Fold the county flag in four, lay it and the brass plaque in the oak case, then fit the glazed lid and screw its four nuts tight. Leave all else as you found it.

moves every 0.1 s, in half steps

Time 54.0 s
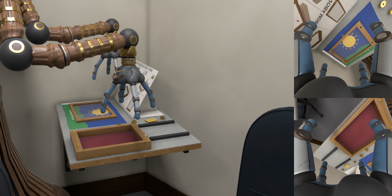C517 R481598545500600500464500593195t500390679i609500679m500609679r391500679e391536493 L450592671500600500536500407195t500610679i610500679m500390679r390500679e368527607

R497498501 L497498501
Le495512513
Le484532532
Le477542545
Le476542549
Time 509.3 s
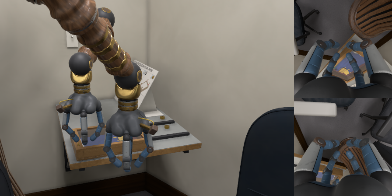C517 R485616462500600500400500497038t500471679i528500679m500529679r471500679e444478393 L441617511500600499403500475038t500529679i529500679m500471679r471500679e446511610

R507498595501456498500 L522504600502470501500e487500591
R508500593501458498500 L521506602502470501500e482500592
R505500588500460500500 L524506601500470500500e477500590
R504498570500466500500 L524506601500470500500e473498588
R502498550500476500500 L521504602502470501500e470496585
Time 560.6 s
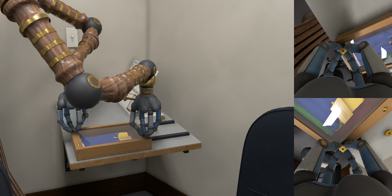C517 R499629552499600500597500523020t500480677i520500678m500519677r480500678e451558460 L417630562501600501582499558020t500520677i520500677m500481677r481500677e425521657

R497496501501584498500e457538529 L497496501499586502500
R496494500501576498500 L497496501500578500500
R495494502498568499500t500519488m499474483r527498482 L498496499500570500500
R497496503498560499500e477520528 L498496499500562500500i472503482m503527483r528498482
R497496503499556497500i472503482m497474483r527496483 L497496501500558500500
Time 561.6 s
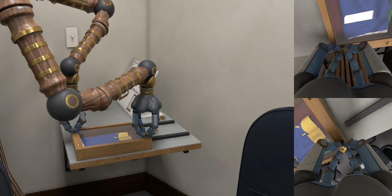C517 R499630552499600500559500419019t500480677i519495677m505519677r480505678e432572473 L417630562500600500583500444019t500520677i520494678m495481677r482505677e443498641

R495494502498548499500i473510482m490474483r528486482 L497496501498548499500i471513480m513527482r526488483e495502509
R497496503500542500500 L497496501498544499500e501492503
R497496503501526498500i473511482m488473482r527488482 L500496500500528500500i470515480m514527482r524487484
R497496503501510498500
Ri473513482m487473482r528488482 Li469517479m515526482r522486485
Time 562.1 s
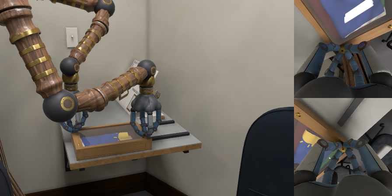C517 R499629552500600500527500404019t500480677i519495677m505519677r481502678e429575477 L417629562500600500558500419018t500519677i522495678m495481677r484504676e443497640

L500496500498502499500
Rt501518489i473513482m486473482r528487481 Lt499482489i469518479m515526482r522486485
R495496502 L497500501500500500500
Li468518478m514526482r522486485
hold
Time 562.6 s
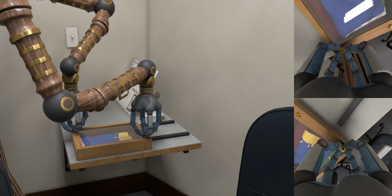C517 R499629552500600500527500404020t500480677i519498677m501520677r480499678e429575477 L416629562500600500559500419018t500519677i523496678m498481677r484502676e443497640

R495496502500502500500t501518489i473511482r527490482 Li468518478m514526483r521486486
Ri474508483m493473483r527493483 Lt499482489i468515478m511526483r520489487
R495496502500500500500t500509495i487504493m496487493r513496493 L501498498t500491495i484504492m504512494r509499495
Rt500499500i500499500m501500500r501500500 L501498496499500497500t500498499i500498500m497499500r494510504
R495496502500498500500i501499500m500501500r499500500 Lt500499499i501498500m498498500r492511504
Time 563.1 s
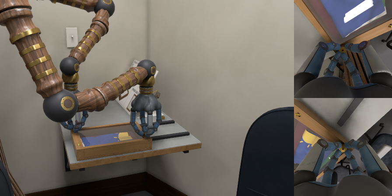C517 R499629552500600499527499404022t500480677i520499678m501521678r480500678e429574477 L416629562500600500559500419021t500522678i523497679m500481678r488489673e443497641

R495498502500496500500t500498500i501500500m499501500r498499500 L501498498500498500500t500500499i502499500m499497500r492510503
R497498503502476501500t500498499i501500499m499501499r498499499 L503500499500476500500t500501499i502500500m500498500r494508502
R497498501502444501500t500497500i501500499m499501499r498499500 L501500503500442500500t500502499i503501499m500497499r496505500
R497498501500422500500t500499500r498500500e540478468 L499500504500422500500r498505500
R497498501498414499500 L497500501500414500500t500501500i501500500r499505500
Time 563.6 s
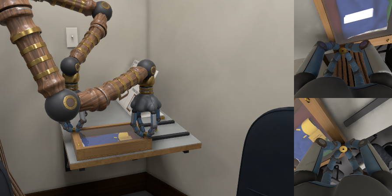C517 R499629552500600500561500420028t500476677i523499678m500524678r477499678e433572473 L417629562500600500584500446027t500524677i526497678m499477677r478501676e438504648

R498498499500412500500m500500499e550468463 L496500500501412498500m499500500r500502500
R498498499501412503500 L496500500501412498500r501500500
R499498497501412503500m500499499e553460467 L496500499501412498500i500501500m500499501r498498501
R498498499500412500500 L497500501501412498500t500501501
R498496499500436500500 L497500501500436500500
